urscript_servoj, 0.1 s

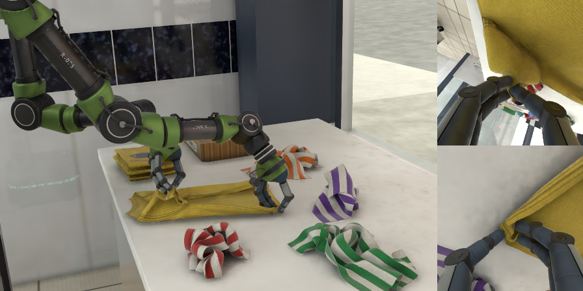R joints -6 25 59 -34 -60 -103, 673 -195 18, 13 12 -99, -57 82 2, 16, tips 0 -17 145, 12 15 146, -12 17 146. L joints -34 -7 103 7 -54 -115, 399 -122 94, -13 -73 -67, 93 15 -34, 0, tips 0 7 146, 12 -5 147, -12 -5 147. Torso joints 721. Base. Camera 135 -1486 644, 27 91 -30, 95 -30 -5
servoj([-0.1105, 0.4286, 1.0263, -0.5983, -1.0487, -1.8044]) # right
rq_move(224) # right
set_thumb([0.000, -0.017, 0.145]) # right
set_index([0.012, 0.015, 0.146]) # right
set_middle([-0.012, 0.017, 0.146]) # right
servoj([-0.5965, -0.1158, 1.8028, 0.1287, -0.9473, -2.0137]) # left
rq_move(255) # left
set_thumb([0.000, 0.007, 0.146]) # left
set_index([0.012, -0.005, 0.147]) # left
set_middle([-0.012, -0.005, 0.147]) # left
set_torso([0.721])
set_base([0.000, 0.000, 0.0000])

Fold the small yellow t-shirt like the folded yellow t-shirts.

servoj([-0.1175, 0.4234, 1.0257, -0.6044, -1.0471, -1.7926]) # right
rq_move(238) # right
set_thumb([0.000, -0.012, 0.145]) # right
set_index([0.012, 0.012, 0.147]) # right
set_middle([-0.012, 0.013, 0.146]) # right
set_thumb([0.000, -0.018, 0.131]) # left
set_index([0.012, 0.014, 0.137]) # left
set_middle([-0.012, 0.015, 0.136]) # left
